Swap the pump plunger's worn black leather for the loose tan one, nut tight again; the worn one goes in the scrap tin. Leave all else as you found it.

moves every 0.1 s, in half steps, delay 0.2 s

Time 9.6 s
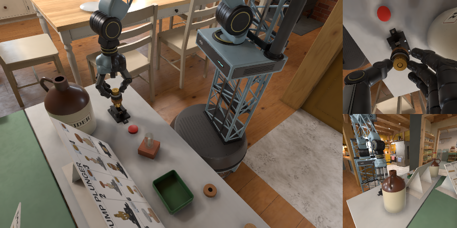C546 R449651431499600500402499481027t500473676i530531678m500524679r470531678e507495481

Rt500508499m500486497
Rt500509498m500484495
Rt500511497
Rt500511495
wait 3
R500500500500490498500
R500500500500474498500
R500500500500452498500
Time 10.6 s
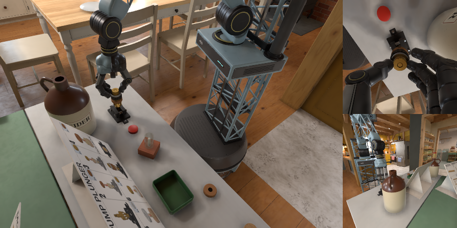C546 R449651431499600500402499480026t500474676i530531678m500524680r470531678e507495482

R502500501500434500500
R500500502500416500500
R500500502500402500500
R500500502501398498500
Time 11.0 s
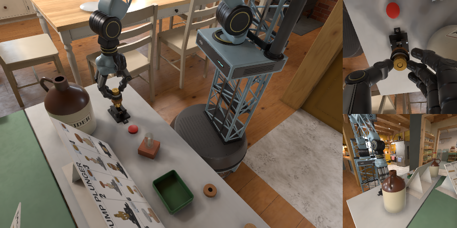C546 R449651431499600500422499437026t500475676i530531678m500524680r470531678e504496487

R500500502501400498500e471520548
R500500502501402498500
R500500502500402500500
R502500501500400500500
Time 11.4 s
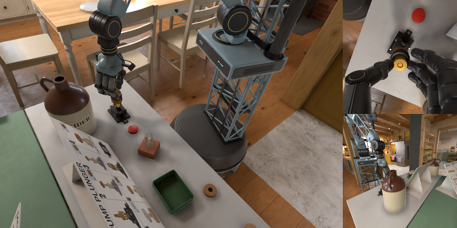C546 R449651431500600500486500401026t500475675i530531678m500525680r470531678e499499496

R500500502502400500500
R500500502502402500500e468528547
R500500502502402500500
R500500502500402498500
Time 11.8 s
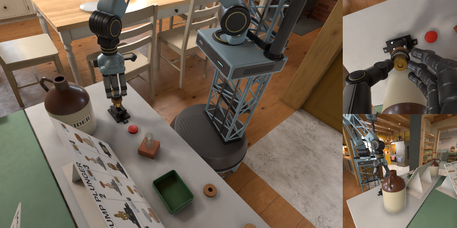C546 R449651431499600500556500417026t500475675i530531678m500524680r470531678e493504505

R500500502502402500500
R501500504500404500500
R501500504500406500500
R501500504500406500500e475538539
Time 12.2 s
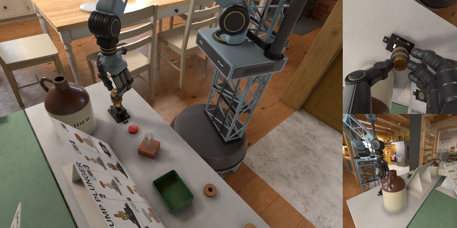C546 R449651431500600500594500467026t500475675i530531678m500524680r470531678e487511514

R500500502502406501500
R500500502500406502500
R500500502500408500500e476540537
R499500504500424500500
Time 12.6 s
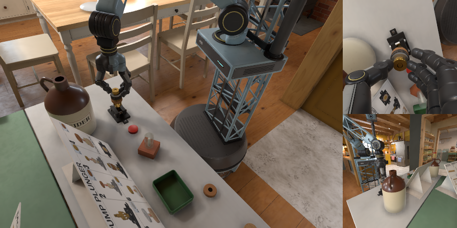C546 R449651431500600500593500536026t500475675i530531678m500524680r470531678e482518522

R499500502500458500500
hold
hold
Rt500501500m500497498
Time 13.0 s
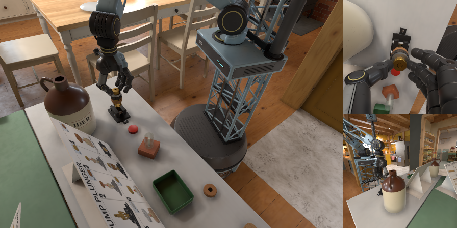C546 R449651431500600500568500573026t500474676i530531678m500523680r470531678e479523526

Rm500499499
Rt500501500m500499500
R500500502500504500500t500500499i500501500m500500501r500501500
R500502502500506500500i500502500r500502500
R500502500500514500500t500499500m500501500
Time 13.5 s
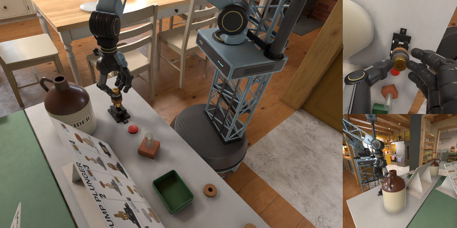C546 R449650431500600500569500572029t500473676i530531678m500525680r470531678e479523526

R500500500500542500500t500498500i500503500m500502499r500503500
R500500500500574500500t500497500m500504499
R500498500500590500500t500497500i500501500r500501500e521466468
R500500500500592500500t500497500i500499500r500499500
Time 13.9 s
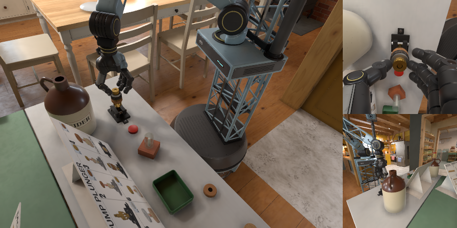C546 R449651431500600500587500548033t500471676i530534678m500527679r470534678e482519523

R500500500500594500500i500498500m500503499r500498500
R502498500500594500500i500497500r500497500
R502498500500594500500t500499500i500497500r500497500e524468463
R500500500500594500500
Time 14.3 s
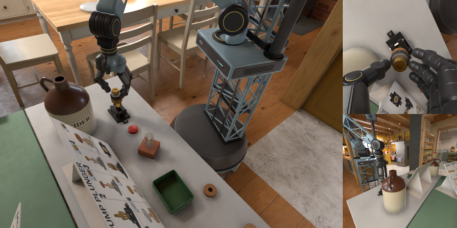C546 R449651431500600500598500481039t500468676i530533678m500530678r470533678e487511515

R500500500500596500500
R500498500500598500500
R500498500500598500500
R500498502500598500500e523478461
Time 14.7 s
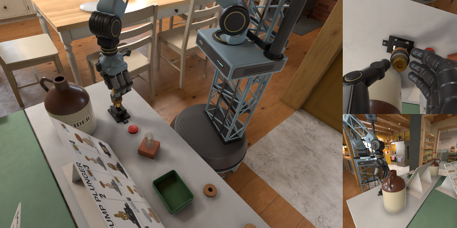C546 R449651431500600500554500416040t500468676i530531678m500531678r470531678e493505506

R500500500500598500500
R500500502500598500500
R500498500500598500500
R502498500500598500500
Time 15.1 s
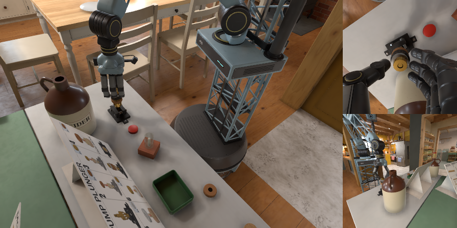C546 R449651431500600500493500400040t500467676i530531678m500531678r470531678e498500497

R502498500500600500500
R500500500500602500500
R500500500500602500500e522490462
R500498502500602500500
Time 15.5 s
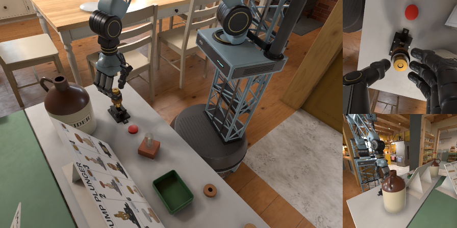C546 R449651431500600500427500432040t500467676i530531678m500531678r470531678e504496488

R500498502500602500500
R501500498500602500500
R500500498500602500500
R500500500500602500500
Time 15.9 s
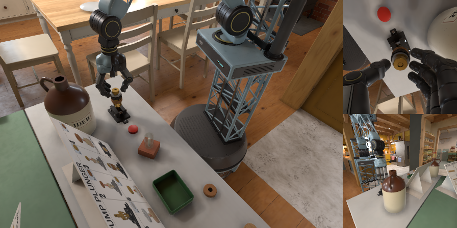C546 R449651431500600500400500502040t500467676i530531678m500531678r470531678e509494479

R500498500500602500500e520496464
R500500500502602500500
R500500500502602500500
R500500498500600500500
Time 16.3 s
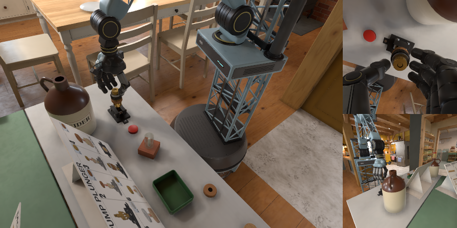C546 R449651431500600500436500577040t500467676i530531678m500531678r470531678e513493471

R500500500500600502500
R499500502500602502500
R500500498500602500500e520504462
R500500500500602500500
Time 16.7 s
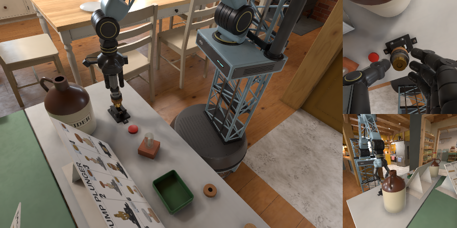C546 R449651431500600499507501600040t500467676i530531678m500531678r470531678e518493462

R500500500502600500500
R502500500502568500500
R500500500500526500500
R499500502500504500500
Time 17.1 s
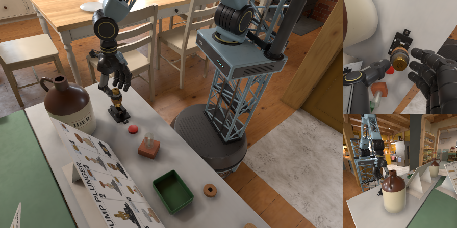C546 R449651431500600500560500580040t500467676i530531678m500531678r470531678e522495455

hold
R500500498
Rt500501500i500498500m500499500r500498500
Rt500505500i500495500m500495500r500495500
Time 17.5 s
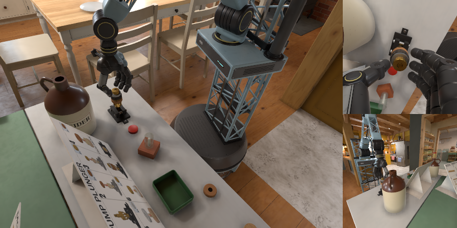C546 R449651431500600500561500579040t500467676i530531678m500531678r470531678e522495454

Ri500495500r500495500
R500500500500498500500t500505500i500495500m500495500r500495500
Rt500505500i500495500m500495500r500495500
R500498500500498500500t500502500i500499500m500499500r500499500
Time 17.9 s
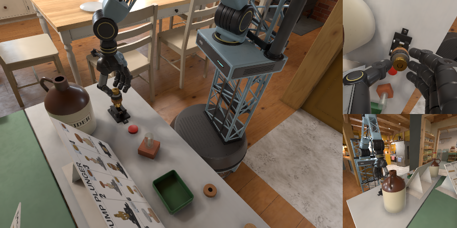C546 R449651431500600500560500580030t500472676i530525678m500526678r470525678e522495455

Rt500508497i500496498m500495498r500496498
R500500500500496500500t500518493i500491497m500490497r500491497
R500500502500490500500t500525489i500488496m500486495r500488496
R500498502500458500500t500523490m500485495
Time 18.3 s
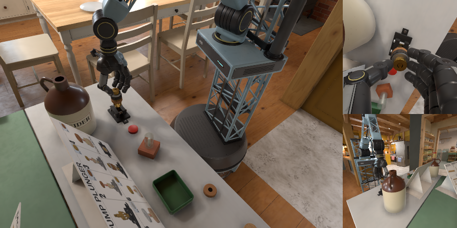C546 R449651431500600500559500581026t500475675i530520677m500525678r470520677e522495455

R503498503500422500500t500522491i500494498m500484495r500494498e482492537
R503498505500402500500t500519493i500498500r500498500
R503498505498398500500t500516494i500501501m500484496r500501501
R501498506498396500500t500514495i500503501m500486496r500503501
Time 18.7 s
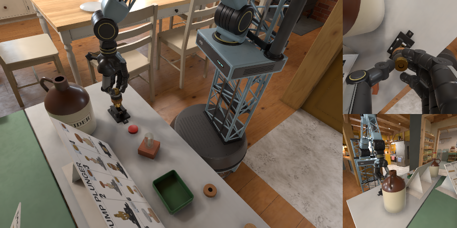C546 R449651430500600500515500599025t500478675i530511674m500526678r470511674e519494460

R501498506500396500500t500511496i500503501m500488497r500503501
R501500504500396500500t500509497i500504501m500490497r500504501
R499500504500396498500t500509497i500503501m500489497r500503501
R499500504500398498500t500508497i500503501r500503501e473502550
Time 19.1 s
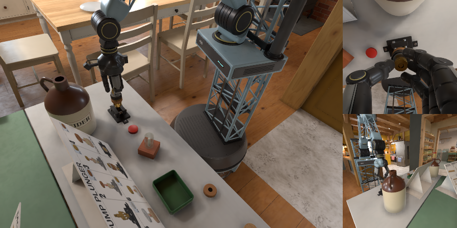C546 R449651430499600500443499582026t500477675i530514675m500526678r470514675e515493468

R499500504500398500500
R499500504500396500500t500509497m500490497
R499500504500396498500t500511496i500499500m500490497r500499500
R497500505500396498500m500489497
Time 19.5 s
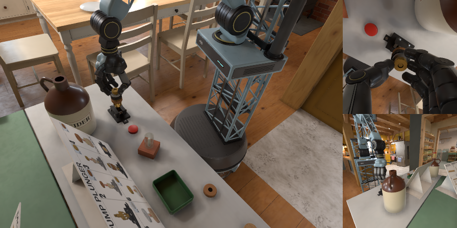C546 R450651431499600501402499520026t500476675i530517676m500525678r470517676e510494477

R497500503500396498500t500512496
R499500502500396500500
R499500502500398500500t500511496e473512550
R498500500500398498500t500511497
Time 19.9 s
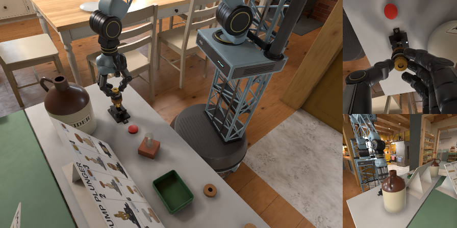C546 R450650431499600500421500439026t500476675i530516676m500525678r470516676e505495485

R496500501500396498500t500510497
R498500500500396498500t500509497
R498500500500398500500i500501500m500490497r500501500
R498500499500398500500t500508497
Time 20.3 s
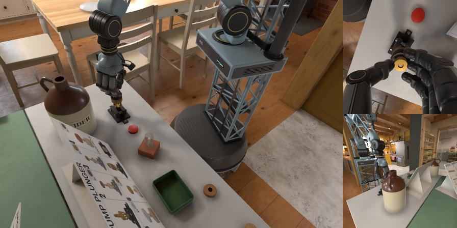C546 R449650431500600500485500401026t500476675i530516676m500526678r470516676e499499495

R500500498500400500500i500501501r500501501
R500502498500402498500e469528549
R500500498500402498500
R500500498500402500500
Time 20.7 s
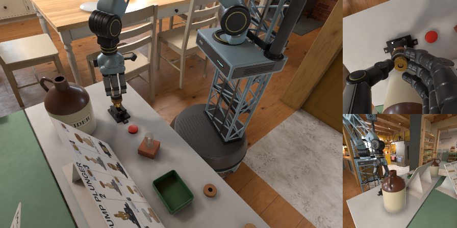C546 R449650431500600500548500412026t500476675i530517677m500525678r470517677e494503504

R501502498500402500500
R501502498500404500500t500507498e471534542
R502500500500406500500m500491498
R502500500500406500500
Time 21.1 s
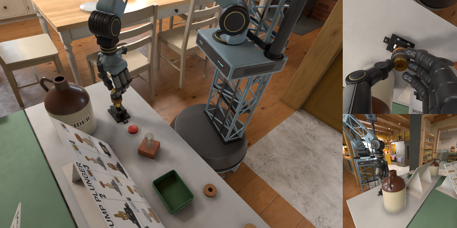C546 R449650431500600500594500466026t500476675i530517677m500525678r470517677e488510513

R502502500500406500500i500501500r500501500
R502502500500406500500e474542537
R502502500500408500500t500507498
R502502500500410500500
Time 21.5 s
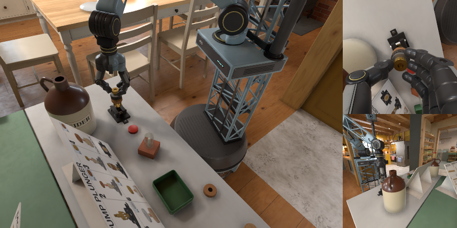C546 R449650431499600500591501542026t500476676i530517677m500525678r470517677e483517521

R502502500500436500500
Rt500508498
R502502500502496500500
hold
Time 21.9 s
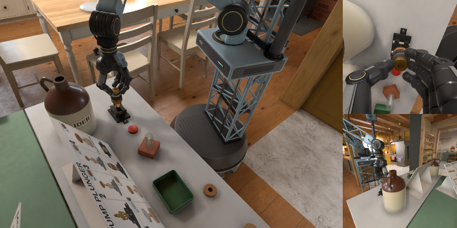C546 R449650431499600500569501572026t500476676i530518677m500525679r470518677e480523526

hold
R500500500500500500500
R500500500
hold
Rt500506498
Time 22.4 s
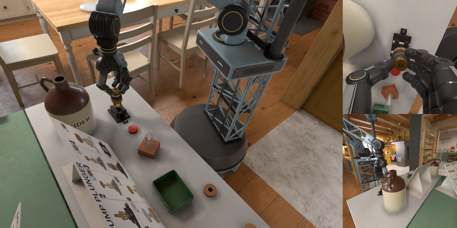C546 R449650431500600500569500573026t500476676i530518677m500526679r470518677e480523525

hold
Rt500503499m500495499
R502502501500502500500t500501500m500499500
R502502501500504500500t500499500i500501500m500501500r500501500
R502502501500506500500
R500502500500524500500t500499500i500502500m500501500r500502500
R500502500500558500500i500502500m500502500r500502500
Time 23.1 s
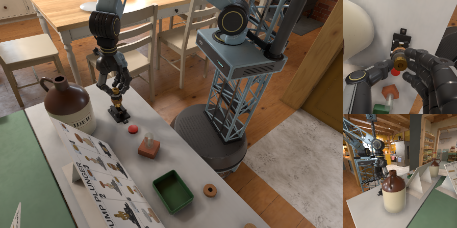C546 R449650431500600500571500571029t500474676i530518677m500527679r470518677e480522525

R500500502498582500500t500496500i500506500m500505500r500506500
R500498502498592500500t500492500i500510501m500506500r500510501e522466472
R499498502500594500500t500492499i500509501m500504499r500509501
R500498500500594500500t500496500m500500499
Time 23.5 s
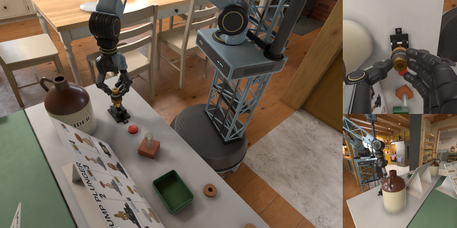C546 R449651431500600500597500525037t500470676i530524677m500531679r470524677e484516520

R502498500500594500500t500500499i500503500r500503500
R500498502500594500500t500501500
R498500500500596500500i500501500r500501500e524472463
R500500500500598500500
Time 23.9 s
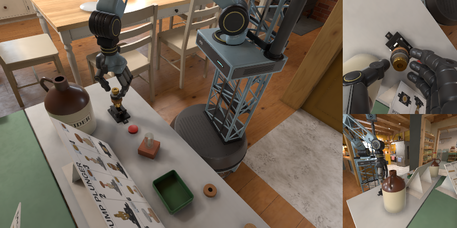C546 R449650431500600500590500456041t500467676i530530678m500531678r470530678e489508511

R500498502500598500500
R500498500500596500500
R502498500500596500500
R500498502500598500500e525478461
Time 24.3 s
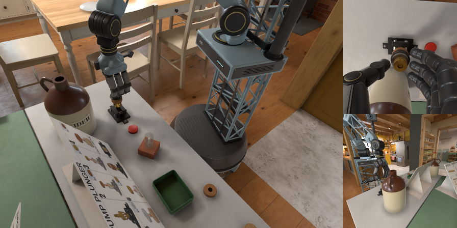C546 R449650431500600500538500408041t500467676i530530678m500531678r470530678e495503502

R500498502500598500500
R500500502500600500500
R502500500500600500500
R502498500500602500500
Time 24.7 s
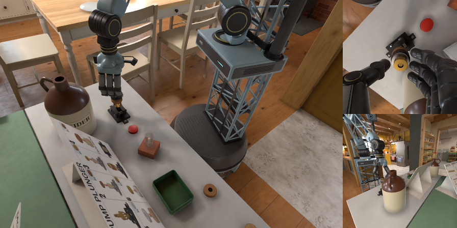C546 R449650431500600500466500406041t500467676i530530678m500531678r470530678e501498494

R500500500500602500500e522488462
R500500500500602500500
R500500500500602500500
R502498500500602500500
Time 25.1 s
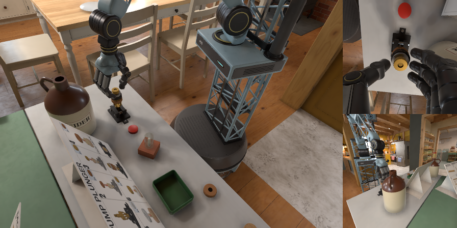C546 R449650431500600500410500456041t500467676i530530678m500531678r470530678e506495485

R501500498500602500500
R500500498502602500500
R500500498502602500500e522496462
R500500500500602502500
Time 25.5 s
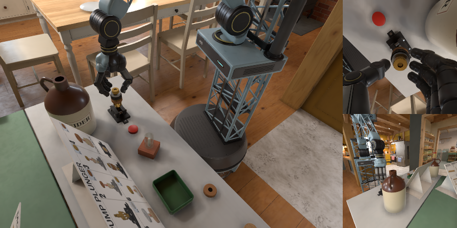C546 R449650431500600500405500530041t500467676i530530678m500531678r470530678e511494476

R500500500500602502500
R501500498500602500500
R500500498500602500500
R500500500500602500500
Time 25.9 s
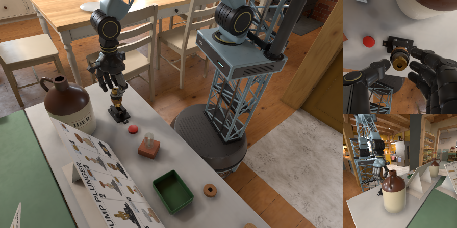C546 R449650431500600500444500583041t500467676i530530678m500531678r470530678e516493468

R500500500500600500500
R500500500502600500500e518504463
R500500500502602500500
R500500500500586500500
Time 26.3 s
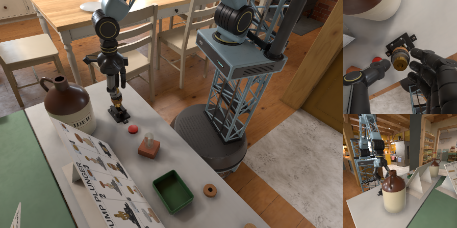C546 R449650431500600500525500597041t500467676i530530678m500531678r470530678e520494459

R500500498500548500500
hold
hold
hold
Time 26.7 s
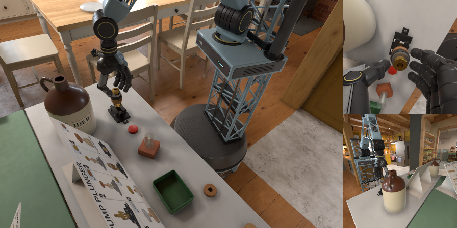C546 R449650431500600500562500579041t500467676i530530678m500531678r470530678e522495455

Rt500503500i500498500m500497500r500498500
Rt500505500i500496500m500494500r500496500
R500500500500498500500i500496500m500495500r500496500
Rt500505500i500496500m500495500r500496500
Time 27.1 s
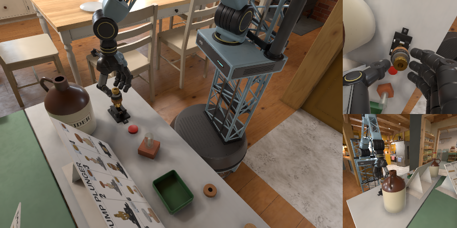C546 R449650431500600500561500579036t500469676i530528678m500529678r470529678e522495455

R500500500500498500500t500505500i500496500m500495500r500496500
R500500500500496500500t500505500i500496500m500500499r500496500
R500500500500494500500t500501500i500501500m500499499r500501500
R500500500500486500500t500510497i500497499m500493498r500497499
